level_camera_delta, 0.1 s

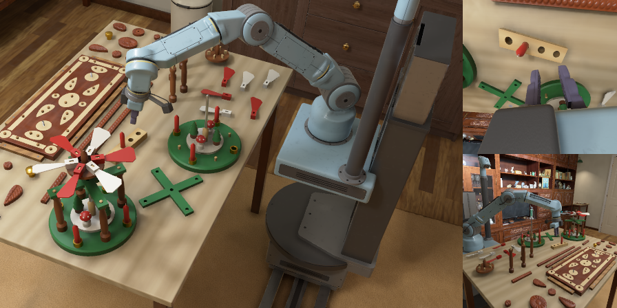R -201 1053 1222, -16 99 1, 8 0 100, 27. Base. Camera 1163, 5 69 72, 100 -8 0

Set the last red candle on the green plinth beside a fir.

R481502473500503502500 B500500500
